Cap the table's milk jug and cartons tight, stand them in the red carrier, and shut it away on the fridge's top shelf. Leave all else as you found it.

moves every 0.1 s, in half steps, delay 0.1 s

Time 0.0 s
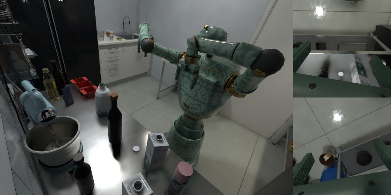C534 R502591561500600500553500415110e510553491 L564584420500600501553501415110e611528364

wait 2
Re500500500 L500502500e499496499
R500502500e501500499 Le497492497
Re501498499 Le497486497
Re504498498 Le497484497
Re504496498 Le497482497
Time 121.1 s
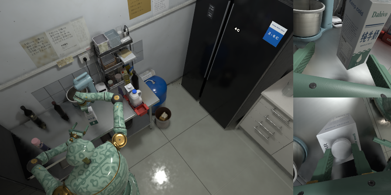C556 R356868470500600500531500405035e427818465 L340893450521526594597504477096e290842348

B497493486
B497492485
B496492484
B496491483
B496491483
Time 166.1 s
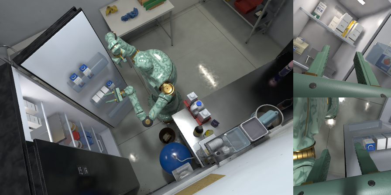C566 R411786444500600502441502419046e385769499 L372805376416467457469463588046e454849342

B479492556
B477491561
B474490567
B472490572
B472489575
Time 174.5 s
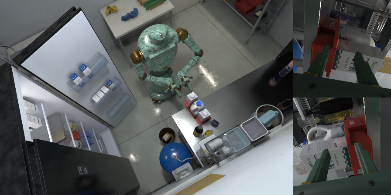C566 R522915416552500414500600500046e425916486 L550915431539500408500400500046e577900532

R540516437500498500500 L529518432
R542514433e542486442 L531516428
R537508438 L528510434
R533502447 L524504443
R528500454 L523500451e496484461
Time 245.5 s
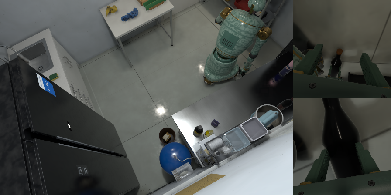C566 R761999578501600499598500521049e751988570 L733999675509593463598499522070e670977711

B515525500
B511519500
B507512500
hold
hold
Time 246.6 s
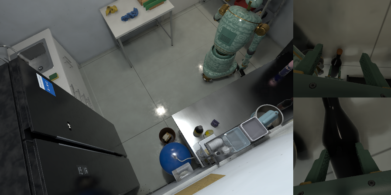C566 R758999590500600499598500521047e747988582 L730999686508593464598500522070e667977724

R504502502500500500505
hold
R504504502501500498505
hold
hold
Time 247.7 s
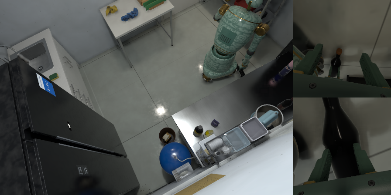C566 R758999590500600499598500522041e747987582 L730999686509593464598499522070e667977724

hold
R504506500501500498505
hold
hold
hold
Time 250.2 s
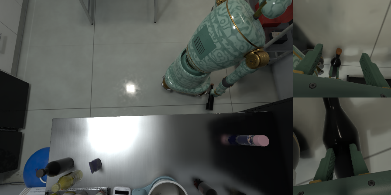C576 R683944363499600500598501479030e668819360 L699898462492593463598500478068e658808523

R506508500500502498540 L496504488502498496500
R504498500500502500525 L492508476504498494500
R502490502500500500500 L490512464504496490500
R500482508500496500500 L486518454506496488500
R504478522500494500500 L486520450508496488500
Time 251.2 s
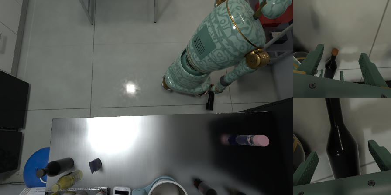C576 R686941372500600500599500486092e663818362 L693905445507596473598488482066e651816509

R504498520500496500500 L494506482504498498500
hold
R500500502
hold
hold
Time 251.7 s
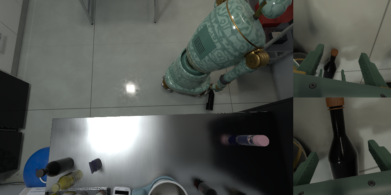C576 R687941376500600500599500489092e664819365 L692907440509597476598486483066e650817504

B500499500
B497494498
B493484493
L500498498 B487472488
B482461484
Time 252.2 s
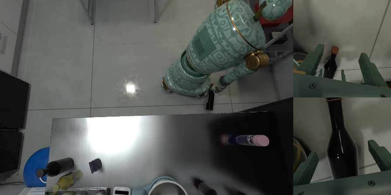C576 R686941371500600500599500488092e663819362 L692907435509597476597486482066e650817501

B479454482
B477451480
B477450480
B478452481
B481458483
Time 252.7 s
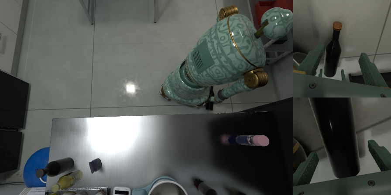C576 R678941336500600500598500481092e655819327 L689907400507597475596486475066e653817467

B485467487
B490478491
B496490496
hold
hold
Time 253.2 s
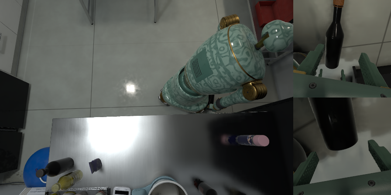C576 R675941324500600500598500478092e651819315 L688907387506597475595486472066e653817454

hold
hold
R500502498500500500496
R500504498
R498508496500498500496
R498512494
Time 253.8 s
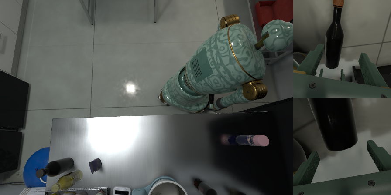C576 R675942324500600500598500478088e652819316 L688907387506597475595486472066e653817455

R498516494500498500496
R500514496
R500510498500500500496
R500506498
R500504500500500500496
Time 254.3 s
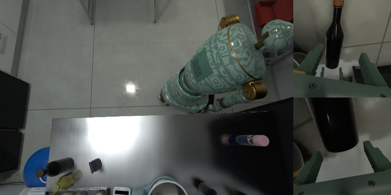C576 R675945323500600500598500479077e660820317 L688907387506597475595486472066e653817455

hold
R500498502500500500496
hold
R500500500500500500496
hold
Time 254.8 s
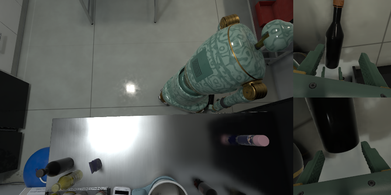C576 R675945323500600500598500479065e660820317 L688907387506597475595486472066e653817455

hold
R500498500500500500495
hold
R500500500500500500495
R500500500
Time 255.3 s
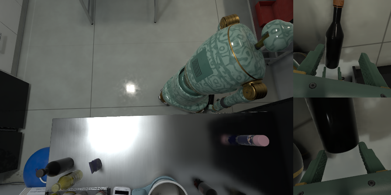C576 R675946323500600500598500479055e661820317 L688907387506597475595486472066e653817455

R500498500500500500495
hold
R500500500500500498495
R500500500
R500500500500500500495
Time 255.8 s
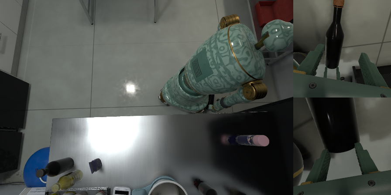C576 R675945323500600500598500479046e660820317 L688907387506597475595486472066e653817455

hold
R502504500500500500495
hold
R502504500500500498500
hold
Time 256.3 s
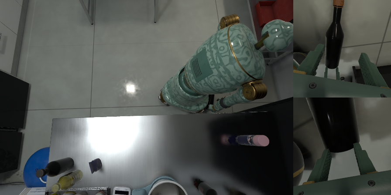C576 R675945323499600500598501479042e659820317 L688907387506597475595486472066e653817455

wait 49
R500506500
R500508498
R500508496
R500510492
R498510488
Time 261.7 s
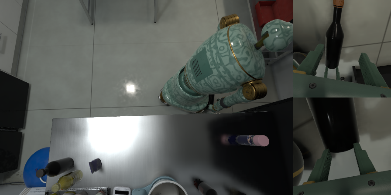C576 R675945323499600501598501479042e660820317 L688907387507597475595486472066e653817455

R498510484
R496510482
hold
R496508480
hold
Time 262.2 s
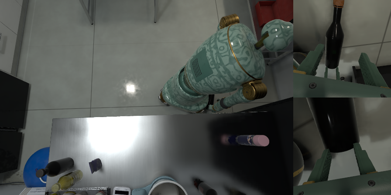C576 R675945323500600503598501479042e659820316 L687907387507597475595486472066e653817455

hold
hold
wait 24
R496510480
R496510478
R496510476
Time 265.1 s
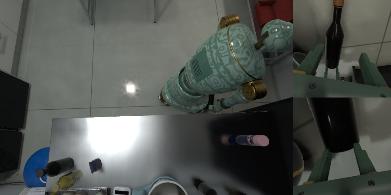C576 R675945323500600503598501479042e660820316 L688907387507597475595486472066e653817455

R494512474
hold
R500500500500500500500
hold
R500502500500500500495
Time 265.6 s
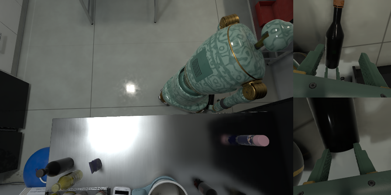C576 R675945323499600504598501479041e659820315 L687907387506597475595487472066e653817455

R500504498498500500495
hold
R498504500498500500495
hold
hold
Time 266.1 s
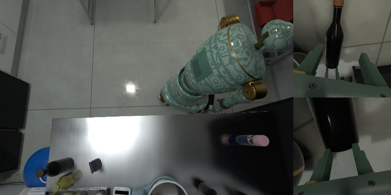C576 R675945323499600503598502479037e658820315 L688907387507597475595486472066e653817455

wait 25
R500506500
hold
R498508498
R498508496500500498500
R498508496500500498505
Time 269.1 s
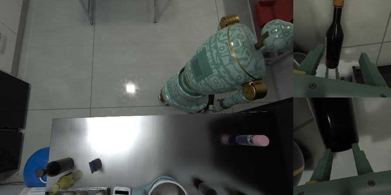C576 R675945323499600503598502479037e659820315 L688907387507597475595486472066e653817455

hold
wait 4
R498508494
R498508492
R496508490
hold
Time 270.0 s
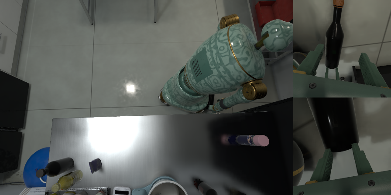C576 R675945323499600505598502479036e659820315 L688907387507597475595486472066e653817455

hold
hold
R496508488
R496508486
hold
hold
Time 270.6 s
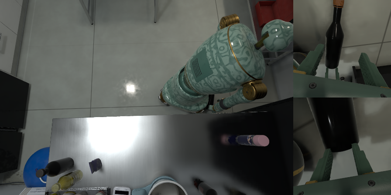C576 R675945323499600505598502479036e659820314 L688907387507597475595486472066e653817455

hold
R496510482
R494510480
hold
hold
R494510480
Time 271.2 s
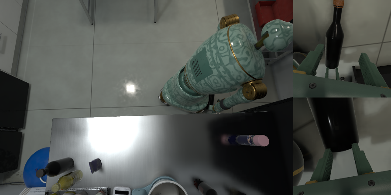C576 R675945322499600506598502478036e659820314 L688907387507597475595486472066e653817455

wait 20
R494510478
hold
hold
hold
hold
hold
R492510476
hold
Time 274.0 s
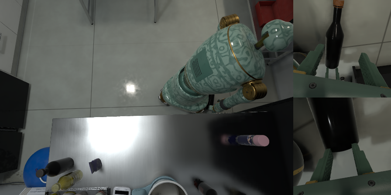C576 R675945322499600506598502478036e659820314 L688907387507597475595486472066e653817455

R492510476
hold
hold
hold
R492510478
R492510476
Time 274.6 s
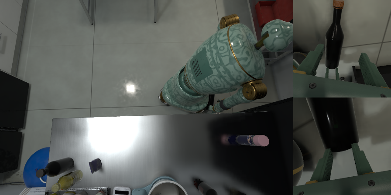C576 R675945322500600506598502478036e659820313 L688907387507597475595486472066e653817455

hold
R492510478494498500505
R492510480494498502505
hold
R492512482492498500505
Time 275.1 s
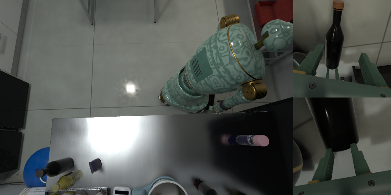C576 R675944321500600506598502478031e659820313 L688907387507597475595486472066e653817455

hold
R492512484
hold
hold
hold
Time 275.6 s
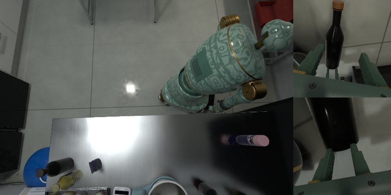C576 R675944321500600506598501479031e658820313 L688907387507597475595486472066e653817455

R492510482494500502500
R492510480
hold
R492510480494498502505
R492510482
hold
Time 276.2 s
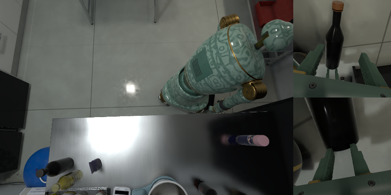C576 R675944321500600506598501479030e658819313 L688907387507597475595486472066e653817455

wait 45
R492510482494500502508
hold
hold
hold
hold
hold
hold
hold
R492510480
hold
hold
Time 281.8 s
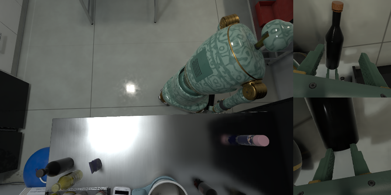C576 R675944320500600506598501479030e658819313 L688907387507597475595486472066e653817455

hold
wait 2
R492510480
hold
R490512478
hold
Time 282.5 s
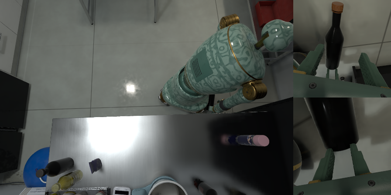C576 R675944320500600506598501479030e658819312 L688907387507597475595486472066e653817455

hold
hold
hold
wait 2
R490510480
R490510478
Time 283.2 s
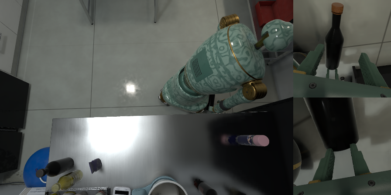C576 R675944320501600506598501479030e658819312 L688907387507597475595486472066e653817455

hold
hold
hold
hold
hold
R490510480
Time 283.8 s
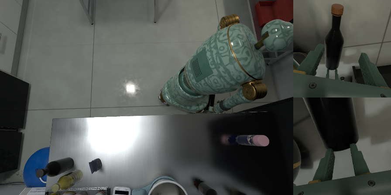C576 R675945319501600506598501479030e658819312 L688907387507597475595486472066e653817455

hold
R490510478
hold
hold
hold
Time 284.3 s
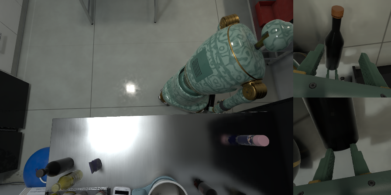C576 R675945319501600506598501479030e658819311 L688907387507597475595486472066e653817455

hold
hold
R490510482
hold
R490512480
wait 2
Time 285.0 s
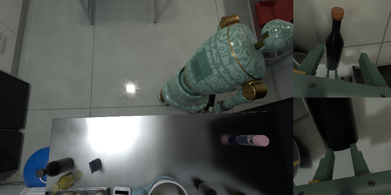C576 R675945318501600506598501479030e659819311 L688907387507597475595486472066e653817455

hold
hold
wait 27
R492510484
hold
R490512482
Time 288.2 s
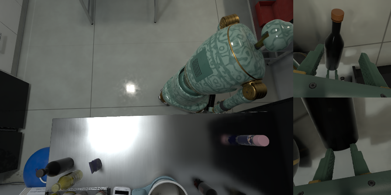C576 R675945318500600506598501479030e659819311 L688907387507597475595486472066e653817455

hold
hold
hold
hold
R492510490
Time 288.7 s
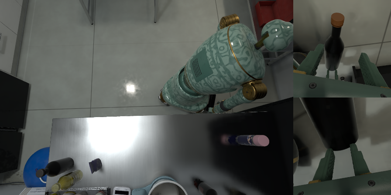C576 R674945317500600506598501479030e659819311 L688907387507597475595486472066e653817455

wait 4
R492510488
hold
R492512486
hold
hold
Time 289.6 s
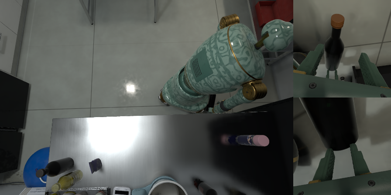C576 R674945316500600506598501479030e660819311 L688907387507597475595486472066e653817455

R492510492
hold
hold
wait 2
R492510492
hold
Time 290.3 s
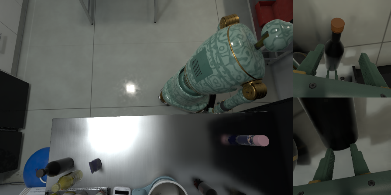C576 R674945316500600505598501479030e660819311 L688907387507597475595486472066e653817455

R492510490
hold
hold
hold
hold
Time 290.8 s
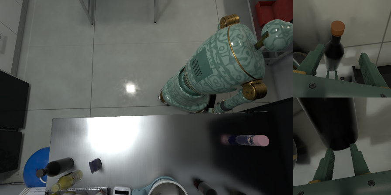C576 R674945315500600505598501479030e660819311 L688907387507597475595486472066e653817455

hold
R492510494
hold
R492510492
hold
R492510494
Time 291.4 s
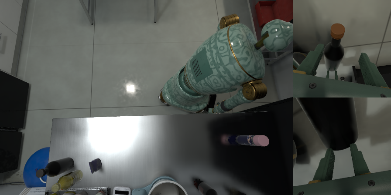C576 R674945315500600505598501479030e661819311 L688907387507597475595486472066e653817455

hold
hold
hold
hold
hold
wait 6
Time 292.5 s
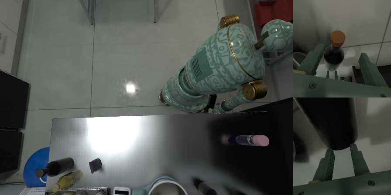C576 R674946314500600504598501479030e662820311 L688907387507597475595486472066e653817455

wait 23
L500506498
L498516496
L494530494500498500500
L492544492
L494552490500498500500
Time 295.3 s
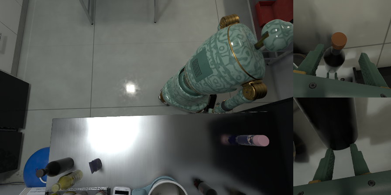C576 R674946314500600504598501479030e662820311 L687913386507597475595486473066e654818451

L496556488500498502500
L498554488
L500548488
L502540490
L504534492
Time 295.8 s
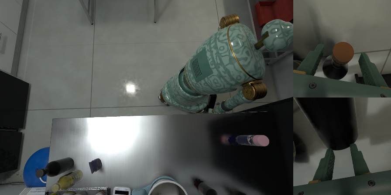C576 R674946314500600504598501479030e662820311 L686926383506597475596487474066e658819438

L504526494
L502514496
L500506498
hold
hold
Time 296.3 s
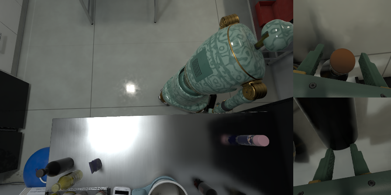C576 R674946314500600504598501479030e662820311 L686929382506597475596487474066e660818432

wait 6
L500500500500500500460
L500500500500500500460
L500500500500500500460
L500500500500500500490
L500500500500500500490
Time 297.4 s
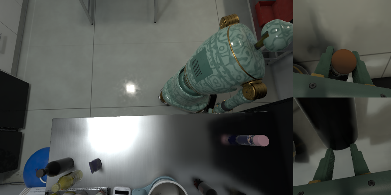C576 R674946314500600504598501478030e662820311 L686929382506597475596487474032e660818432

L500502500502500500490
hold
L500500500500500500500
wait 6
L500502500
hold
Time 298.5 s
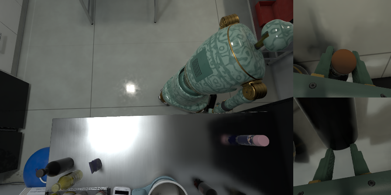C576 R674946314500600504598501478030e662820311 L686929382506597475596487474032e660818432

L500502498
hold
hold
hold
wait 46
R492504504494500502500
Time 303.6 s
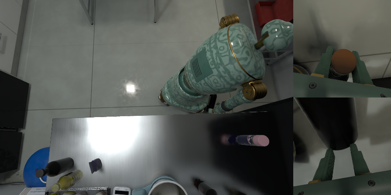C576 R674946314500600504598501479030e662820311 L686929382506597475595487473032e660818431

R494502500490500502500
R494496500492500502500
R494488500
R496480500498500500497
R498470500
